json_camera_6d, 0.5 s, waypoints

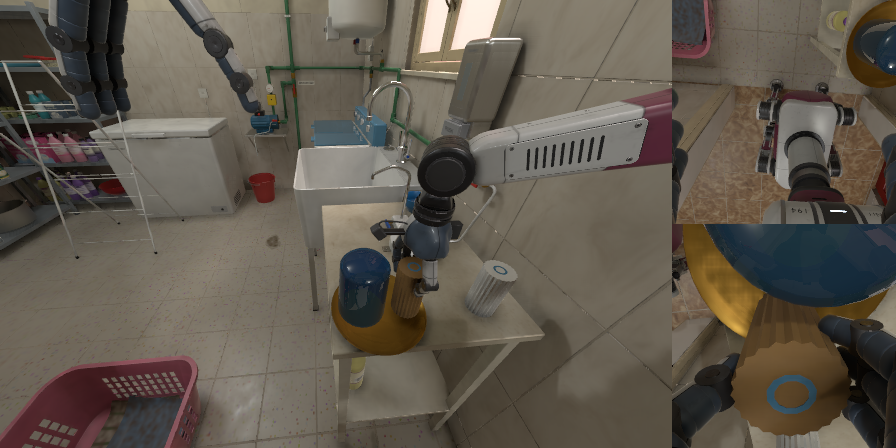R 157 107 453, 1 81 58, -8 -58 81, 51, tips 0 -32 144, 23 30 146, 0 37 147, -23 28 146. L -170 -135 239, 0 81 58, 100 -5 7, 126, tips 0 76 145, 23 -74 147, 0 -74 147, -23 -74 147. Camera 1276, 0 -81 -58
{"right": {"position": [0.157, 0.107, 0.453], "rotation": [-0.997, 0.048, -0.058, -0.075, -0.579, 0.812], "gripper": 0.051, "thumb": [0.000, -0.032, 0.144], "index": [0.023, 0.030, 0.146], "middle": [0.000, 0.037, 0.147], "ring": [-0.023, 0.028, 0.146]}, "left": {"position": [-0.170, -0.135, 0.239], "rotation": [-0.089, -0.578, 0.811, 0.996, -0.052, 0.073], "gripper": 0.126, "thumb": [0.000, 0.076, 0.145], "index": [0.023, -0.074, 0.147], "middle": [0.000, -0.074, 0.147], "ring": [-0.023, -0.074, 0.147]}}

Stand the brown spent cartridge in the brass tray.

{"right": {"position": [0.156, 0.112, 0.457], "rotation": [-0.997, 0.046, -0.060, -0.075, -0.581, 0.811], "gripper": 0.036, "thumb": [0.000, -0.010, 0.137], "index": [0.023, 0.019, 0.144], "middle": [0.000, 0.016, 0.143], "ring": [-0.023, 0.020, 0.144]}, "left": {"position": [-0.170, -0.135, 0.239], "rotation": [-0.089, -0.578, 0.811, 0.996, -0.052, 0.073], "gripper": 0.126, "thumb": [0.000, 0.076, 0.145], "index": [0.023, -0.074, 0.147], "middle": [0.000, -0.074, 0.147], "ring": [-0.023, -0.074, 0.147]}}
